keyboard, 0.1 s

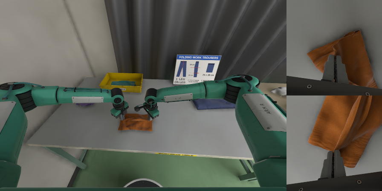R 47 570 390, 0 100 -1, -53 1 85, 2. L -147 572 395, 0 100 -1, 58 0 81, 3. Base. Head 0 42. Camera 631, 0 67 74, 100 0 0

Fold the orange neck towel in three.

R> f6 s3 q1 x2 L> f5 s3 e1 z3
